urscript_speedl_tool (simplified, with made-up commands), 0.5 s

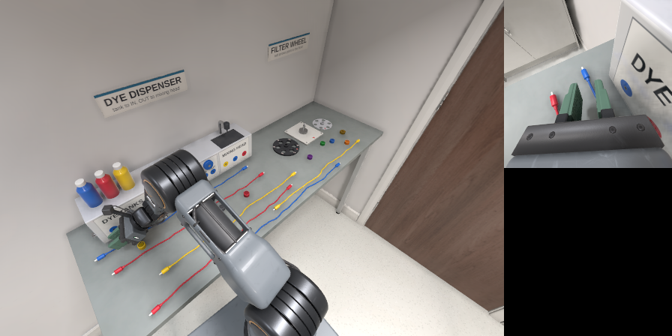R -449 693 370, -78 51 -36, -42 0 91, 24. Base. Camera 747, 0 70 72, 100 0 0

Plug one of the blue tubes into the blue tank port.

speedl(in_tool([0.009, -0.002, 0.048, 0.08, 0.00, -0.04]), a=5)
rq_move(180)
set_base([0.000, 0.000, 0.000])
